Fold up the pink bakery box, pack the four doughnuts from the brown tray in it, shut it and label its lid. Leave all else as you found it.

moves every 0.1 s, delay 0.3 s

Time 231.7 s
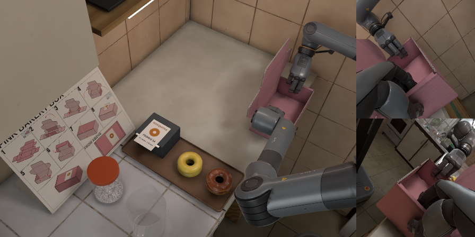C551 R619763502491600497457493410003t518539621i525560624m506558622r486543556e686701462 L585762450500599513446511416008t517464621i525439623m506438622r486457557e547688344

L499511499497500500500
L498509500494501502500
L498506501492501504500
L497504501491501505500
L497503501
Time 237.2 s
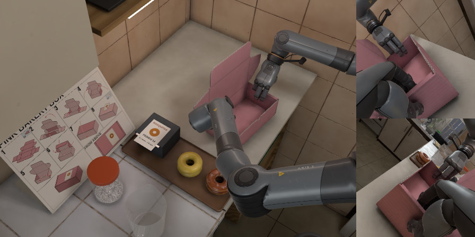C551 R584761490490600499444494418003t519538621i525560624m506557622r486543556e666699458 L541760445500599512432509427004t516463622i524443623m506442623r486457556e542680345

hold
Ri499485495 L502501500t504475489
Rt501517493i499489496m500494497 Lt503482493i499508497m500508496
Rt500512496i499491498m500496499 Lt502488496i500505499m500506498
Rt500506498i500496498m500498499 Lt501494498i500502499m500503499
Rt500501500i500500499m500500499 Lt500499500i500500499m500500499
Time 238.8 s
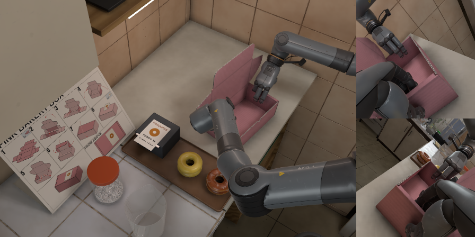C551 R585763490490599499444493417019t518530622i525567624m506564623r487542558e666699458 L542762445501599512432509427021t516472622i525435624m506435623r487458559e543681345

Lm500499500
Rr500499502
hold
hold
hold
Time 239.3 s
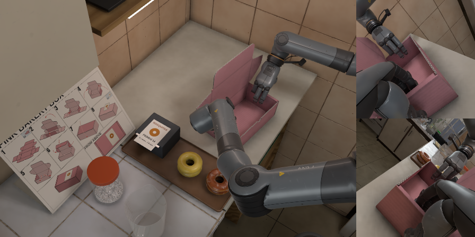C551 R585763490490599499444493417027t517524624i525569624m506568625r487541565e666699458 L542762445500599512432509427028t516476623i525431624m506432625r487460566e543681345

L501499498e498496499
hold
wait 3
R500498500 L500498500
R500491500e500492499 L500491500e500491500
R500482500e500483499 L500482500e500482500
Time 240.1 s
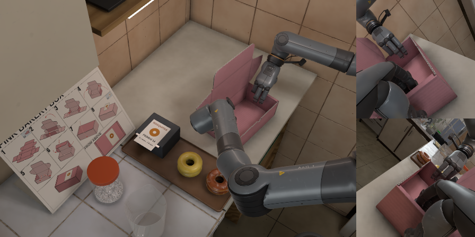C551 R585763490490599499444493417027t517524624i525569624m506568625r487540567e666699458 L542761444500599512432509427028t516476623i526431624m506431624r487460566e542680345

R500476499e500479500 L500476500e500477500
R501475499e501480500 L501476499e499478499
R501478500e501480500 L500477500e500479499
R500484500e499479500 L500483500e501482501
R500493500e498485499 L500493500e502489502
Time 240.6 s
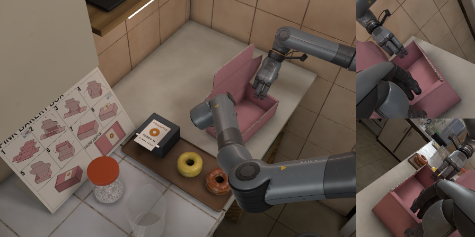C551 R585756490490599499444493417027t517524624i525569624m506568625r487540567e666694458 L542755444501599512432509427028t516476623i526431624m506431624r487460566e542674345

hold
R500500500
hold
R500499500
R500498500 L500497500
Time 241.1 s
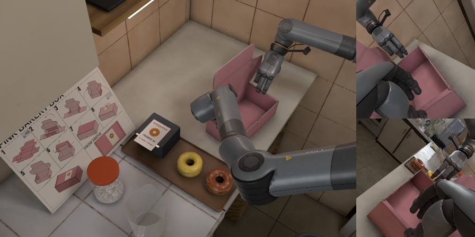C551 R585749490490599499444493417027t517524624i525569624m506568625r487540567e666686457 L542748444500599512432509427028t516476623i526431624m506431624r487460566e542667345

R503487500500503500500 L498486497500498500500
R507476499500506499500 L496475494500494500500i500499500m500499500
R514481497500511499500 L493480489499489500500
R519494495500516498500 L490495484498484499500t500501500i500498500m500498500
R522502495499519498500 L488504482498481499500
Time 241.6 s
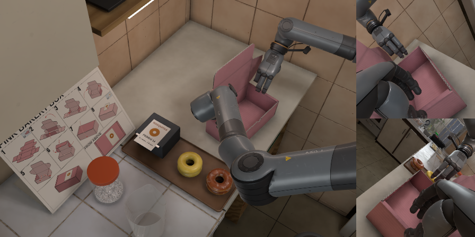C551 R585747490490599499443493418027t517524624i525569624m506568625r487540567e668687457 L542746444500599512433509426028t516476623i526431624m506431624r487460566e542665344

R520502495499520498500 L487505483498481499500t500502500i500498500
R520500495499519498500 L487505483498481499500i500499500m500499500
R521498495500519498500 L487505482498481499500i500499500m500499500
R521497494500519499500 L487504482499481499500m500499500
R522496493499519499500 L487504482499481499500t500502500i500499500m500498500
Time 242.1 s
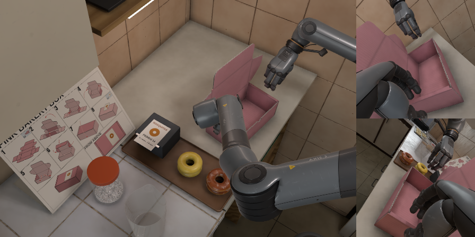C551 R594743488493600501422495438027t517524624i525569624m506568625r487540567e684697451 L536742436499600509457507410031t516477623i526429624m506429625r487460566e540659332

R522495493499519498500 L488504482498481499500i500499500m500499500
R522495493499519498500 L487505483498481499500i500498500m500498500
R523495492499518499500 L487505483498481499500m500499500
R524495492499518499500 L487505483498481499500t500502500m500499500
R524495492499519498500 L487505483499481500500i500499500m500499500
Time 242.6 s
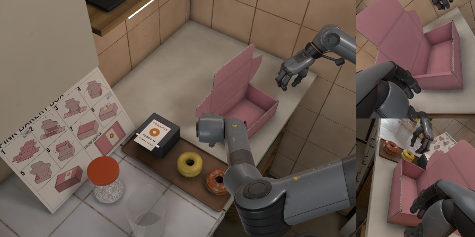C551 R605741484496600502405497469027t517524624i525569624m506568625r487540567e699704439 L529744427498600505491505401035t516479623i526428625m506427625r487460566e541658322

R525496492499519498500 L487505482499481500500i500499500
R527497492499519499500e515504466 L487504482498481499500m500499500
R528497491499519499500e514503464 L488504484498482499500
R529499491499519499500e514501464 L492503490499488500500
R528500492499517499500e513499467
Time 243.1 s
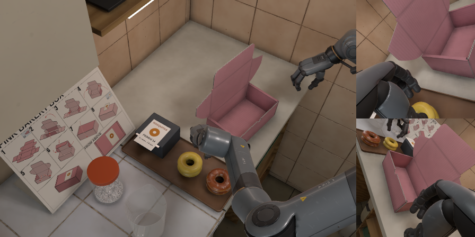C551 R618739479499600501400498504027t517524624i525569624m506568625r487540567e710708424 L522747417499600502526502403038t516481623i526426625m506426625r487460566e546664313

R518501495499511499500
R507501499
hold
hold
hold
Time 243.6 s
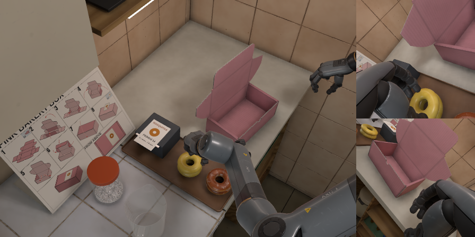C551 R631738475499600500406499534027t517524624i525569624m506568625r487540567e716708407 L519748413500600500543500410039t516481623i526425625m506425625r487460566e549667310

hold
B504500500
B515500500
B528500500
B534500499
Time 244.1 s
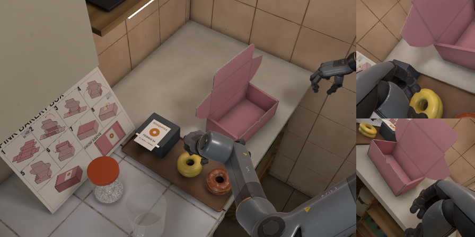C551 R631738475500600500406500534027t517524624i525569624m506568625r487540567e716708407 L519748413500600500542500409039t516481623i526425625m506425625r487460566e549667310

B530500499
R498501502 B516500498
hold
hold
hold
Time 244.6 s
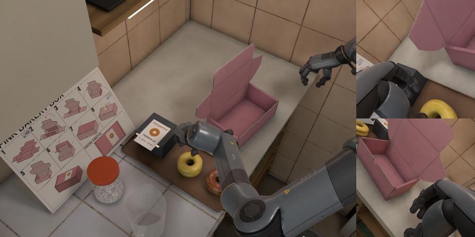C551 R622739486500600499406500534027t517524624i525569624m506568625r487540567e708708417 L510749423500600500543500409039t516481623i526425625m506425625r487460566e541667319

hold
hold
hold
hold
hold
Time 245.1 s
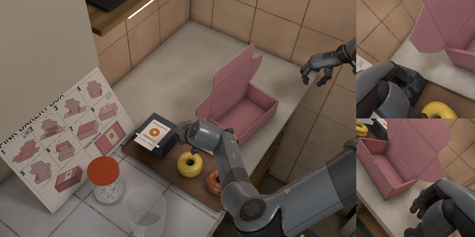C551 R624737484499600500406499534027t517524624i525569624m506568625r487540567e707708417 L511747422499600501542501409039t516481623i526425625m506425625r487460566e540666320

hold
L502512497
L498527500
L497532502
L497528501
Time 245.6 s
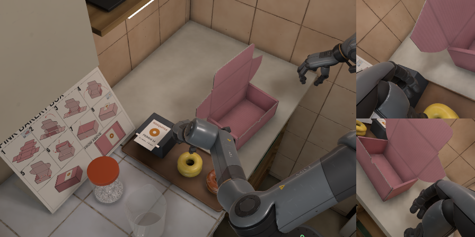C551 R622738486500600500406500534027t517524624i525569624m506568625r487540567e707708417 L510748424500600500542500409039t516481623i526425625m506425625r487460566e540667321

L500522499
L501517498t501499500i500502500m500502500
L502511499i500501500m500501500
L501508499t500498500i500502500m500502500
L500506499t500496500i500504500m500504500
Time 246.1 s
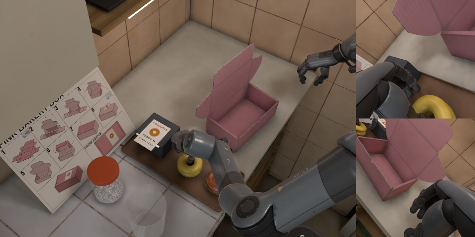C551 R622738486500600500406500534027t517524624i525569624m506568625r487540567e707708417 L509762423500600500542500409039t516481623i526425625m506425625r487460566e543675324

L500504499t500499500i500501500m500501500
Lm500501500
Lt500499500i500501500m500502500
Lt500499500i500501500m500501500
Lr500500499
